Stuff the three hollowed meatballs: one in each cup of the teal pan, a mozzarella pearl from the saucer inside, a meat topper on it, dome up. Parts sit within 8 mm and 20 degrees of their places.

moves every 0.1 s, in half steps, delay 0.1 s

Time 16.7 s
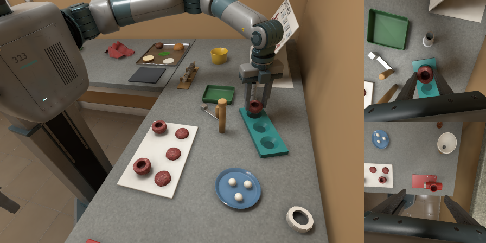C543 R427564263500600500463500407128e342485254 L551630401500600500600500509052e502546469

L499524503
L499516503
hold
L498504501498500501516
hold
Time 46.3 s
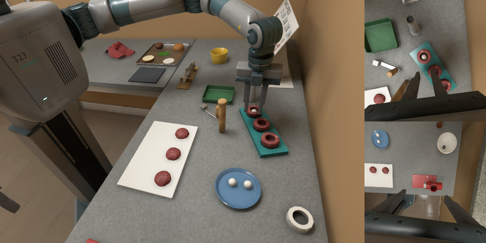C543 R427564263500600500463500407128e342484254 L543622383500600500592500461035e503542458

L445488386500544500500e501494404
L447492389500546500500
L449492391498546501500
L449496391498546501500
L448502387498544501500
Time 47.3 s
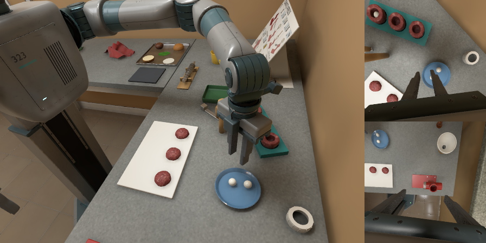C543 R426564263500600500463500407128e342484254 L522624336500600501554501416035e498545417

L477536453
L487534475
L495524491
L498516501499500498500
hold
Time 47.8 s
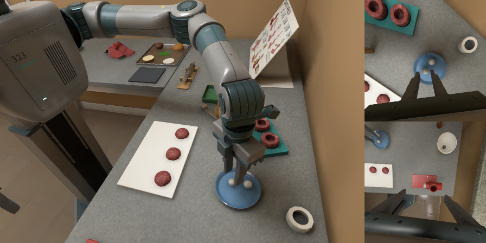C543 R427564263500600500463500407128e342484254 L520631329500600500550500414035e496549410

hold
L499500503
hold
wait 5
L498510505
L497520503
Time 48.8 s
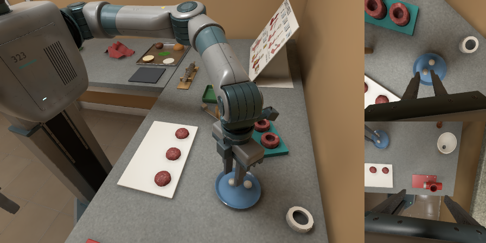C543 R426564263500600500463500407128e342484254 L519631329500600500550500414035e496550410

L497530503
L499528503
L499522503
L499516503
hold
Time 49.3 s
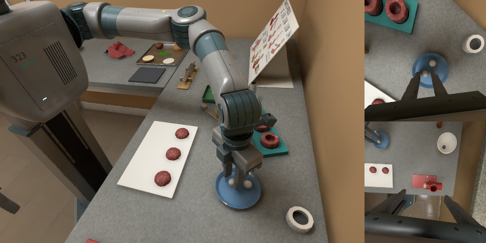C543 R427564263500600500463500407128e342484254 L519637329500600500550500414035e496553410

L499504503
hold
L499500503500500500482
hold
hold
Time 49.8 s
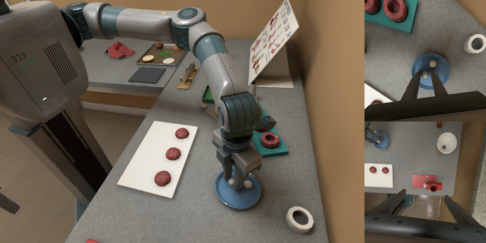C543 R427564263500600500463500407128e342484254 L519638329500600500550500414021e495554409

hold
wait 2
L499484504
L501470510
L513450525
L523440543
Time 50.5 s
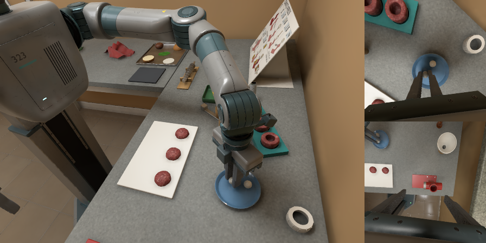C543 R427564263500600500463500407128e342484254 L520635330500600500550500414020e496552411

L540434567
L550438584
L559446598e521464578
L561450604
L562456606
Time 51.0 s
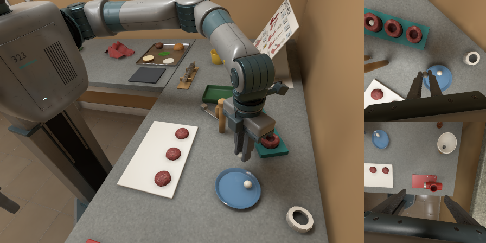C543 R427564263500600500463500407128e342484254 L530623346500600500550500414020e501544426

L563460607
L565468609
L565474609500500500500
L565484609
L563496603
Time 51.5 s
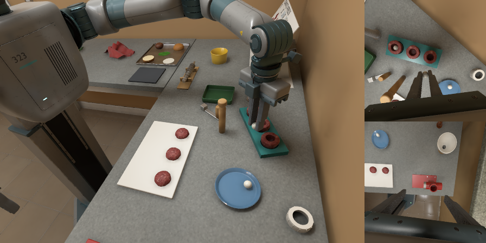C543 R427564263500600500463500407128e342485254 L544616368500600500550500414020e503541443

L554514589
L542528572
L526534546
L514530527
L504522511
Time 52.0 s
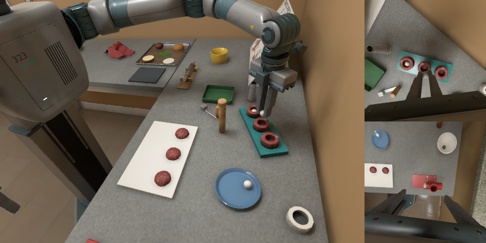C543 R427564263500600500463500407128e342485254 L553621382500600500550500414020e503544451

L500516506
hold
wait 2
L498498501
hold
hold
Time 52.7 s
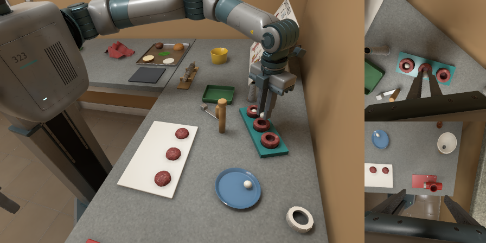C543 R427564263500600500463500407128e342485254 L553624382500600500550500414020e504545452

hold
L499510503
L497522503
L497530503
L499530503
L499524503
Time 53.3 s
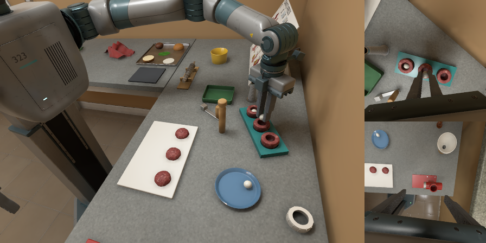C543 R427564263500600500463500407128e342485254 L553627382500600500550500414020e504548451

L499518503
hold
L499504503500500500511
hold
hold
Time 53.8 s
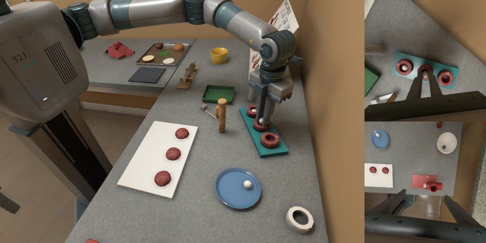C543 R427564263500600500463500407128e342485254 L553630382500600500550500414031e504549451

hold
hold
hold
L494484496
L491470486
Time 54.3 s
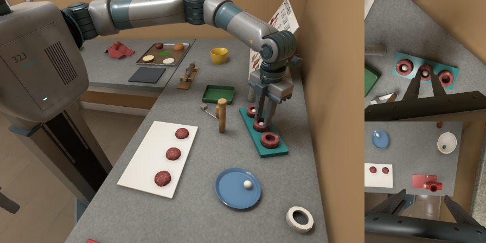C543 R427564263500600500463500407128e342485254 L553631382500600500550500414031e504549451

L481458464500502500500
L471456440500504500504
L459462413500510500500e496478427
L452472392500514500500
L449480382500518500500
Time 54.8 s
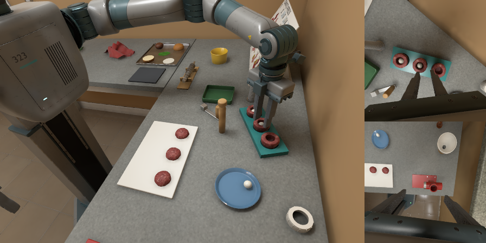C543 R427564263500600500463500407128e342484254 L548623371500600500548500412035e503544441

L445486377500520500500
L445492377497522499500
L445496377497522499500
L445506379497520499500
L449514384500518500500
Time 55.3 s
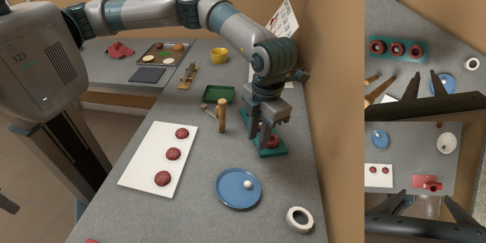C543 R427564263500600500463500407128e342484254 L537621345500600500534500406035e499545420

L455530401500514500500
L465540423
L477542453
L488534477
L495524493
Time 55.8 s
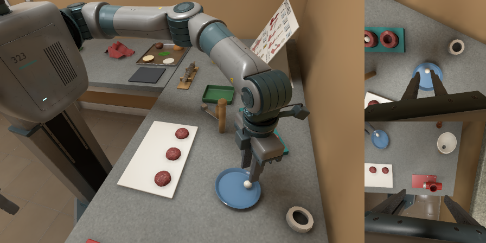C543 R426564263500600500463500407128e342484254 L530628327500600500527501404035e493550404

L498516501
hold
hold
hold
L497498503
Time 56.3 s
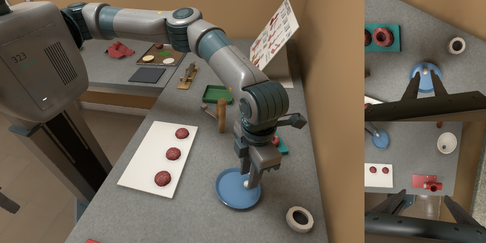C543 R426564263500600500463500407128e342484254 L530631327500600500527500404035e493552403

hold
hold
L499510503
L498522501
L496532501
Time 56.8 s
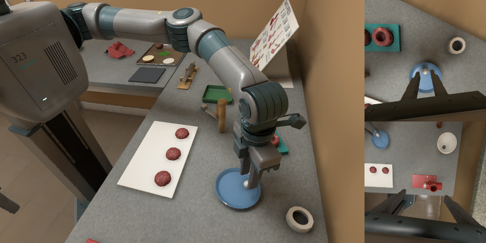C543 R426564263500600500463500407128e342484254 L529633327500600500527500404035e493553403

L496530501
L497524503
L499516503
L499508503
L499504503
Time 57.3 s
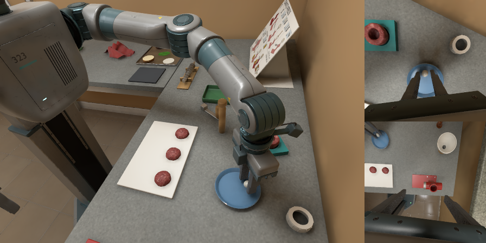C543 R427564263500600500463500407128e342484254 L529638326500600500527500404035e492556402

hold
L499500504499502498482
hold
hold
hold
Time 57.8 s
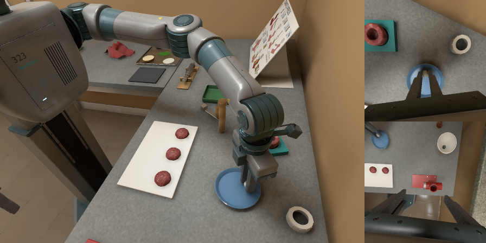C543 R426564263500600500463500407128e342484254 L529638326501600500526500403020e492556403

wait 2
L499482504
L504466511
L514446527500496500500
L526436546499494503500
L541432570499486503500
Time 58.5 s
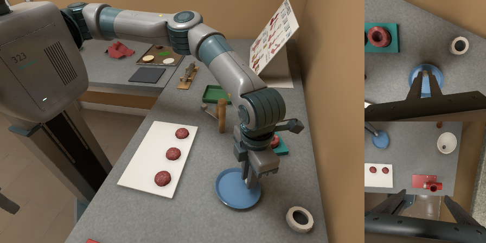C543 R426564263500600500463500407128e342484254 L531633328501600500527500404020e494552406

L555432587499482503500
L564436599500476500500
L568444604500474500500
L569454607500472500500
L566468606501476502500
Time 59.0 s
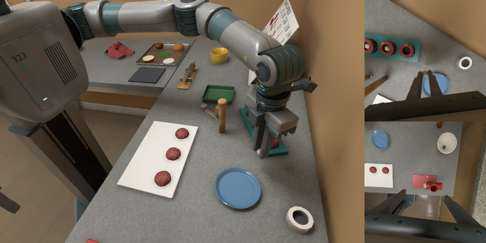C543 R427564263500600500463500407128e342484254 L543620346500600499541499409020e500545422

L560492594503482501500
L548514577502488499500
L530528551
L517528530
L507522514
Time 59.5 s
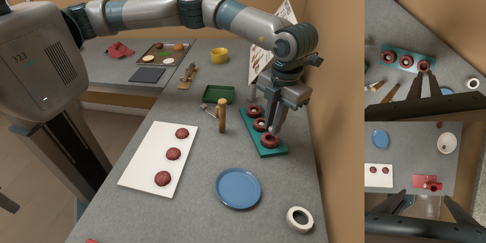C543 R427564263500600500463500407128e342485254 L554621363500600500550500414020e502546430

L501516508
hold
hold
L499500503
hold
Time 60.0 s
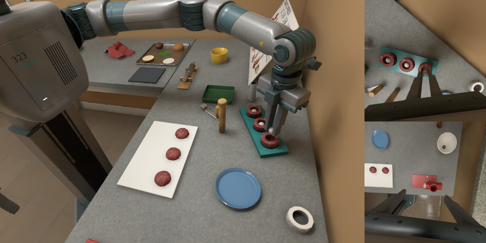C543 R427564263500600500463500407128e342485254 L555623364500600500550500414020e502547431

hold
hold
L496510501
L496520501
L496530501
L496530501
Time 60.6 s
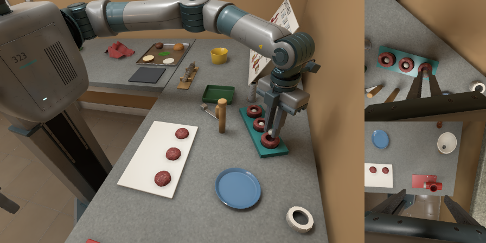C543 R426564263500600500463500407128e342485254 L554626363500600500550500414020e502549430

L497524503e499512490
L497516503e497508492
L499508503e498502488
L499504503498500501511e500506487
hold
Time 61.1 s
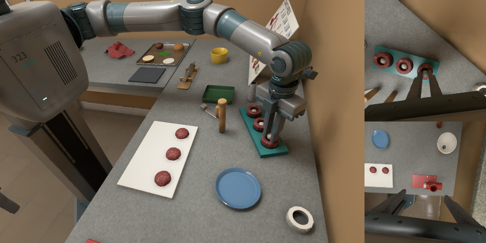C543 R427564263500600500463500407128e342484254 L554630363500600500550500414031e502550430

hold
hold
hold
hold
L492484503
L484470501
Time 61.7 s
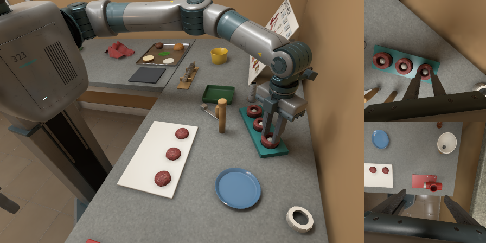C543 R426564263500600500463500407128e342484254 L554630363500600500550500414031e502550430

L461456499
L437452494500498500500
L408456490500494500500
L386466489500490500539
L373476487501488502500
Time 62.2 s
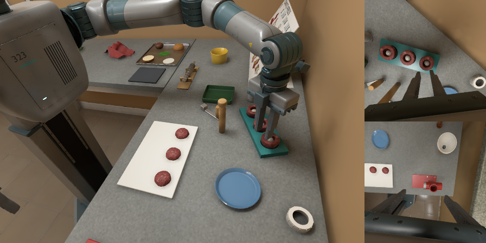C543 R426564263500600500463500407128e342484254 L543622362500600500552499415032e503543438

L367482489501486502500
L365486490501486502500
L364490492501484502500
L363494497499484503500e499484509
L362498499499484503500e498484501
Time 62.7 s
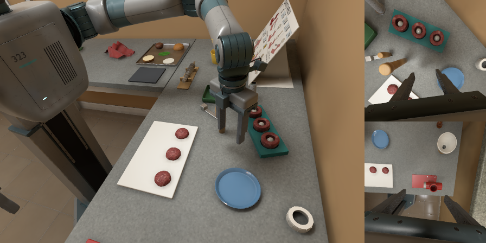C543 R426564263500600500463500407128e342484254 L516619359501600500560499420070e503539443

L363502501499484503500
L363508501501486502500
L367518502501486502500
L373526500501488502500
L390536500
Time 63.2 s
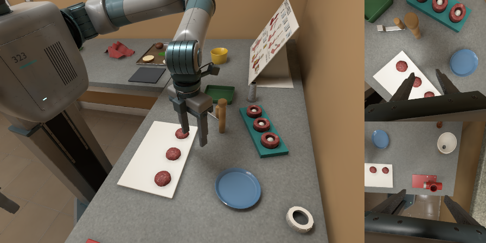C543 R426564263500600500463500407128e342485254 L488621359501600500569499427070e502537440

L411540501
L442540503501498502500
L467534503
L486524503
L494516502e500510494
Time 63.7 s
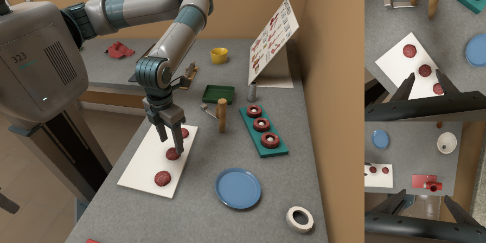C543 R427564263500600500463500407128e342484254 L474629358500600500571500429070e502542436

L499508503e500500500
hold
hold
hold
hold
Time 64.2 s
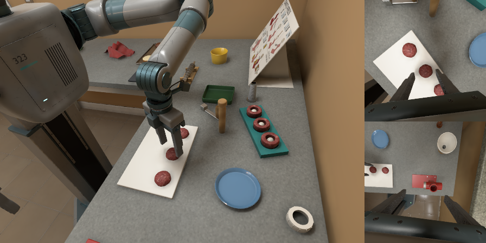C543 R426564263500600500463500407128e342485254 L474631358500600500571500429070e502542435

hold
L499512503
L498524501
L498532501
L498530501
L499524503
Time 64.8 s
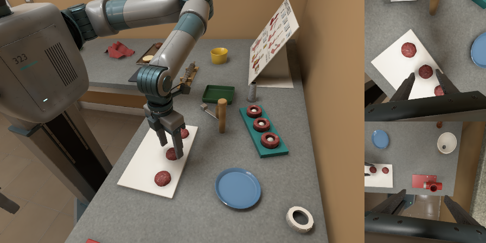C543 R427564263500600500463500407128e342485254 L474634358500600500571500429070e502545435

L499516503
L501510502
hold
L499502503
hold
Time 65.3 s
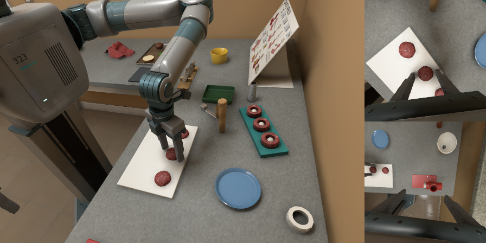C543 R426564263500600500463500407128e342485254 L474638358500600500571500429070e502547434

L499498503498500501475
L499498503
hold
hold
hold
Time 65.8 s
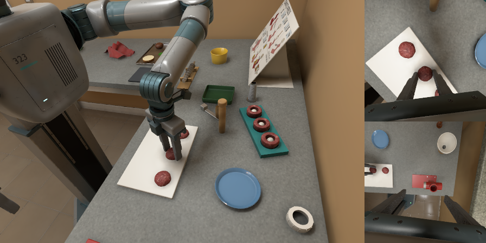C543 R427564263500600500463500407128e342485254 L474638358500600500571500429048e502547435

hold
L503484503500500500496
L511468502
L531450504
L553440505
L579436509
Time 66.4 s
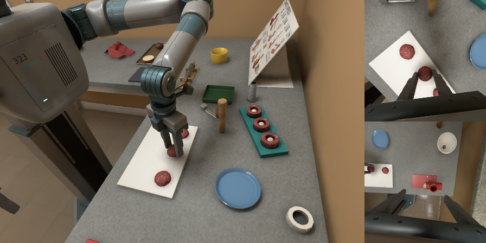C543 R426564263500600500463500407128e342485254 L478631358500600500571500429048e503543437

L601434510
L614440511
L620444511e499472528
L623448512
L624450516
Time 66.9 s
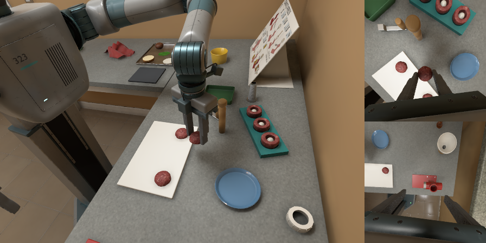C543 R427564263500600500463500407128e342485254 L501619360499600500571501429048e503537444

L623450519
L622452523
L622456534
L618464546
L608478568
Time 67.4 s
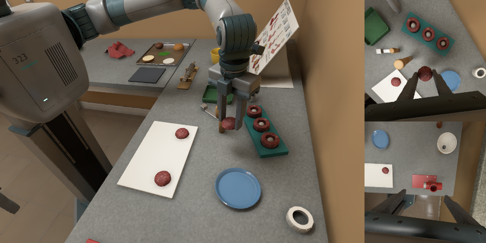C543 R427564263500600500463500407128e342485254 L527610365499600500571501429048e502535447

L596494587
L581508605
L569520614
L557528616e497516571
L549536612
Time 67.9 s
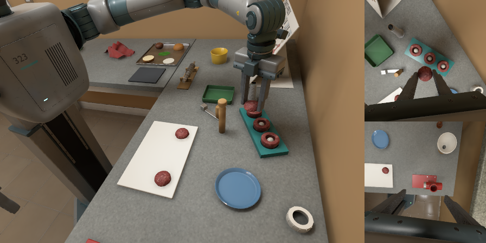C543 R427564263500600500463500407128e342485254 L544612385499600499571500429048e502538460

L540542598
L531546578
L520544550
L510538530502500499500
L502526512
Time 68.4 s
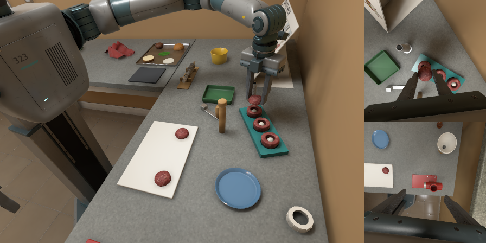C543 R427564264500600500463500407128e342485254 L551621400500600500571500429048e502542470

L499516504
hold
hold
hold
L498510501
L496522501
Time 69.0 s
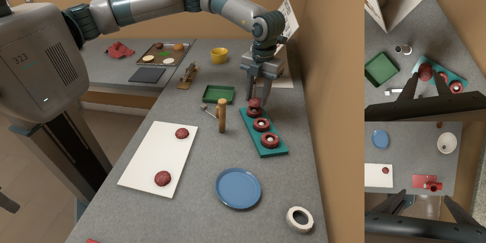C543 R427564263500600500463500407128e342485254 L551623401500600500571500429048e502544470

L496532501
L496530501
L498524501
L498516501
L498510501
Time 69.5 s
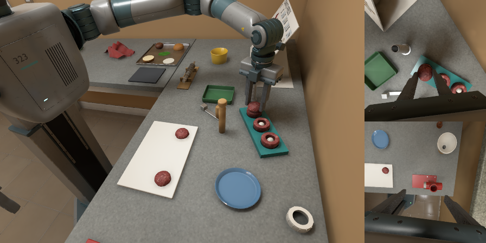C543 R427564263500600500463500407128e342485254 L551629401500600500571500429048e502547469

L498504501499500498517
hold
hold
hold
hold
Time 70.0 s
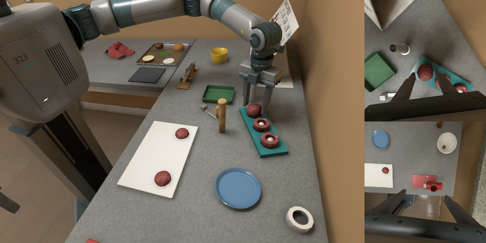C543 R427564263500600500463500407128e342485254 L551630401500600500571500429065e502547470

hold
L494484502
L487468505
L465452508
L439446515
L410450521e485464554
L390456523501500502505
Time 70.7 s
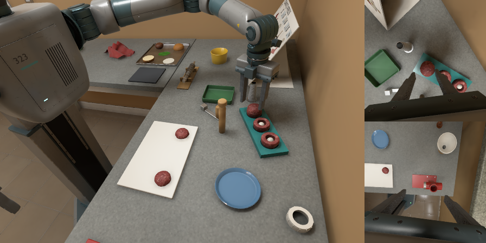C543 R427564263500600500463500407128e342485254 L544623402501600500571499429065e500542476

L374468527
L366474523
L365482519499500503500
L363486509
L366494492e495492510
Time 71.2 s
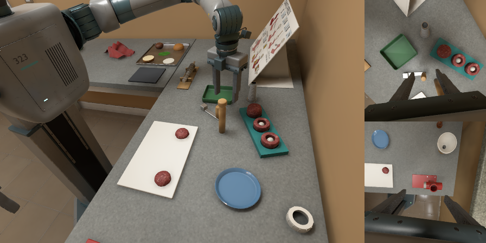C543 R427564263500600500463500407128e342485254 L519617406501600500571499429070e496538489

L371502469e507488477
L381512444
L391522424
L402530411
L411534408
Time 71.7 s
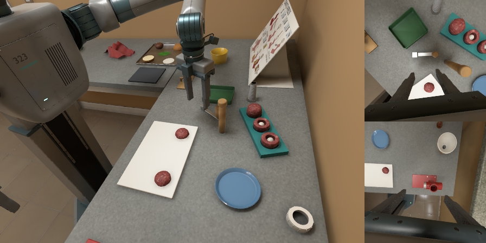C543 R427564263500600500463500407128e342485254 L494619397501600500571499429070e499537478

L426540420
L442544437e517526414
L463542460e510524444
L478536480
L491526493
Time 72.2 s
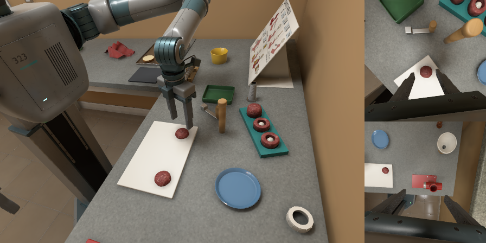C543 R427564263500600500463500407128e342485254 L481627382500600500571500429070e503542462

L497516499
L498508501
L499504503
hold
hold
